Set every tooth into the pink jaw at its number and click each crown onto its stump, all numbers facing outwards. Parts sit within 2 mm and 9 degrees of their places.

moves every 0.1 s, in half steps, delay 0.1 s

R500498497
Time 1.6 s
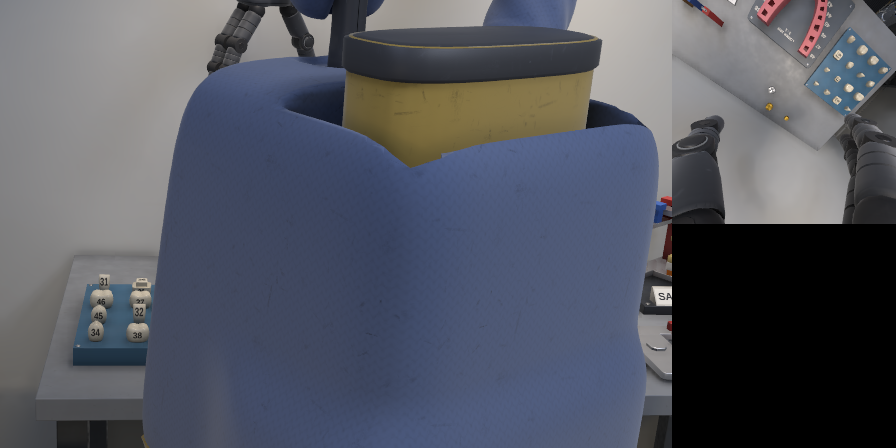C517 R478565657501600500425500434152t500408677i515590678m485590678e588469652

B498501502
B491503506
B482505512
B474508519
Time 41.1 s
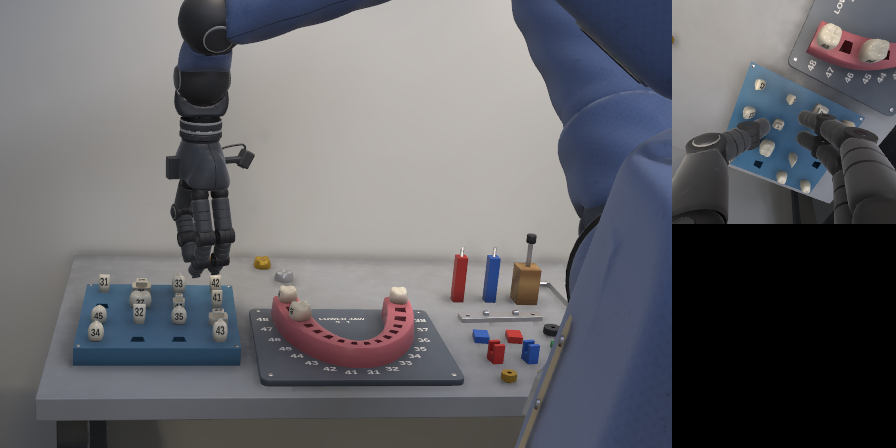C517 R452625611501600500541499409035t500470677i515528678m485528679e550498603

R424520492500542503500
R452526495500528503500
R476526499501514502500
R492520499
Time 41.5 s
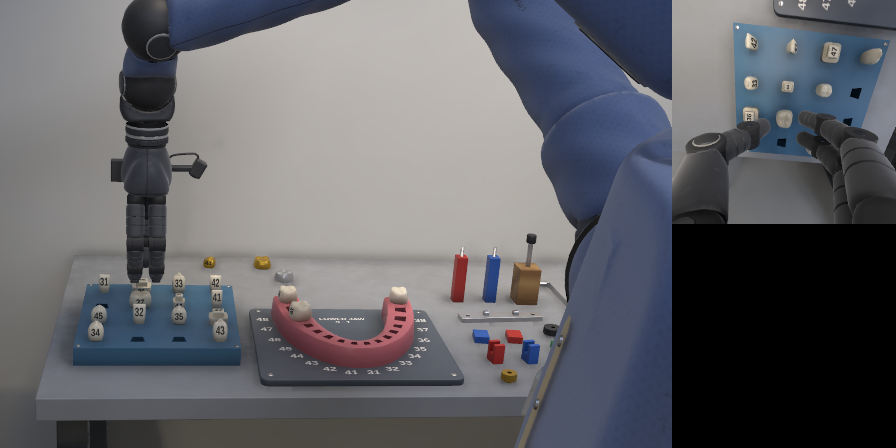C517 R438629610501600500515500401035t500470677i515528678m485528679e539502602

hold
R499504498
hold
hold
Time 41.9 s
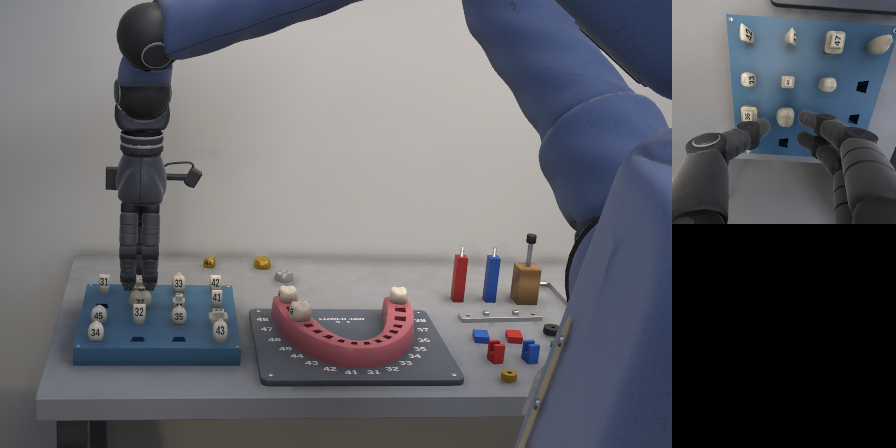C517 R438631610501600500515500401035t500470677i515528678m485528679e538502602

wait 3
R499502498
hold
R499502498
hold
hold
R499514498500502500500e511522517
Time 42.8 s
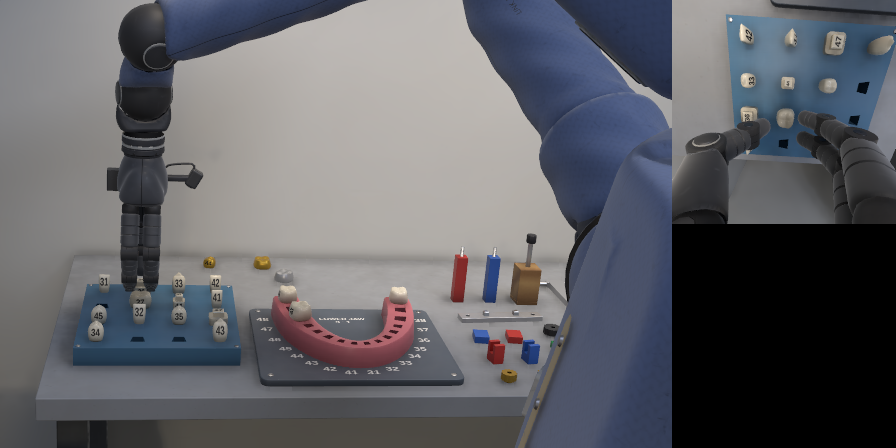C517 R438631610500600500515500401035t500470677i515528678m485528679e539502602

R500526497
R500534497
R496530498
R497524500
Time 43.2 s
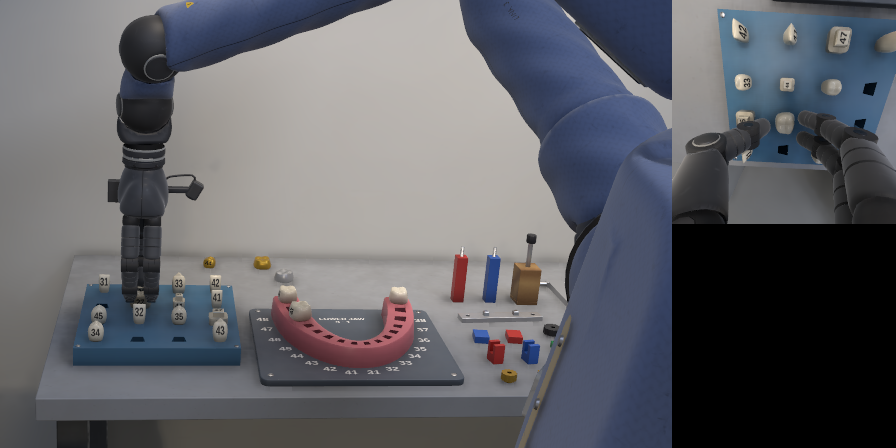C517 R438636610500600500514500401035t500470677i515528678m485528679e538505604

R499518498
R499508498
hold
Rt500504500i500495500m500495500
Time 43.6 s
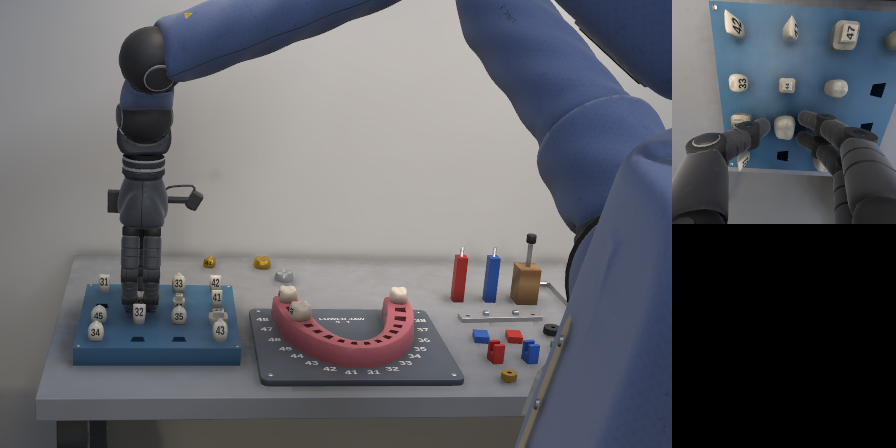C517 R438639610500600500514500401035t500470677i515528678m485528679e538507604

Rt500505500i500494500m500494500
Rt500505500i500494500m500494500
Rt500505500i500494500m500494500
Rt500505500i500494500m500494500
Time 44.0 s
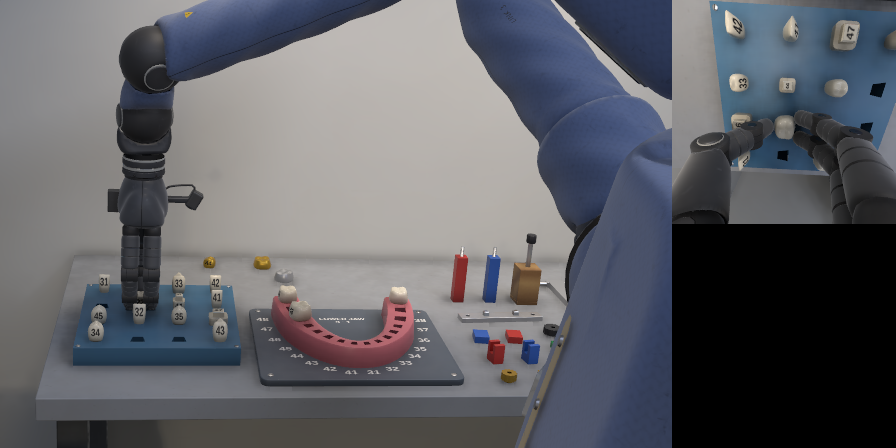C517 R438639610500600500514500401023t500476677i515521678m485522679e538507604

Rt500505500i500494500m500494500
Rt500502499i500498499m500497499
Rt500504498i500496498m500496498
Rt500507497i500494497m500494497
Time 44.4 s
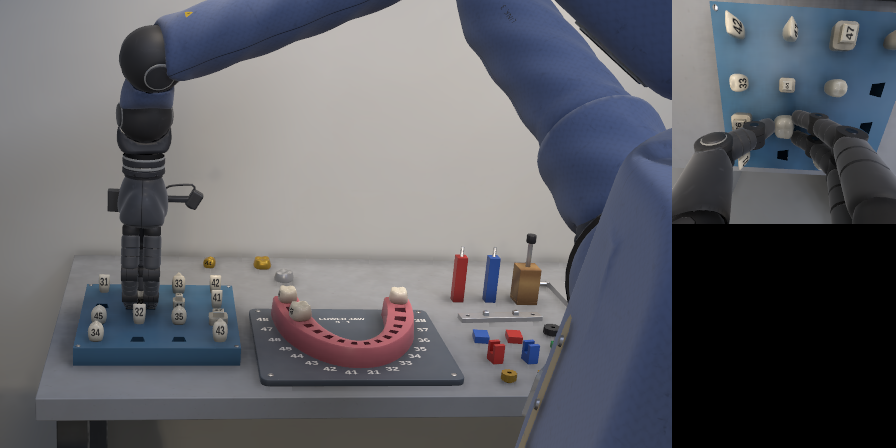C517 R438639610500600500514500401020t500477677i515519679m485520679e538507604

Rt500509497m500493497
Ri500494498
hold
hold
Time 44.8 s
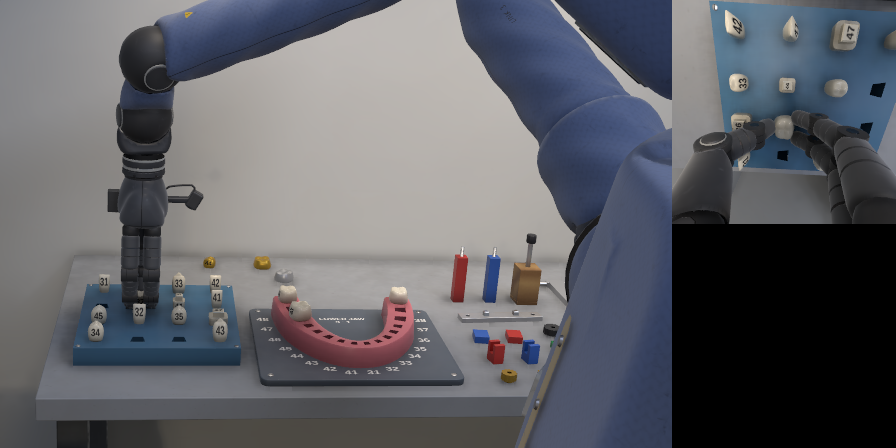C517 R438639610500600500514500401019t500478677i515519678m485520678e538507604

R497500497
R497496497
R497490497
R499482498
R499472498
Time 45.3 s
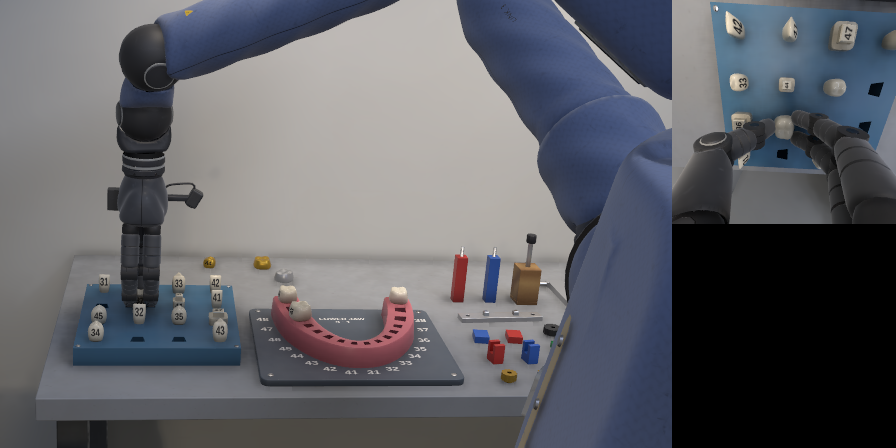C517 R438638610500600500514500401019t500478677i515518678m485520678e538506604

R499462498
R499448498
R503438497500498500500
R523442500500490500500
